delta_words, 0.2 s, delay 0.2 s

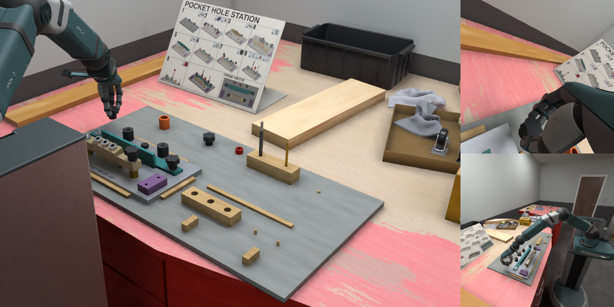R -328 694 1444, 0 100 1, 17 -1 99, 25, tips 16 27 124, 24 67 125, 6 67 125. Base. Camera 779, 1 50 87, 100 -1 0

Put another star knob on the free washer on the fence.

R left 30 up 2 near 59 ccw 2 close 15t501519495i498491498m500491497 B500500500
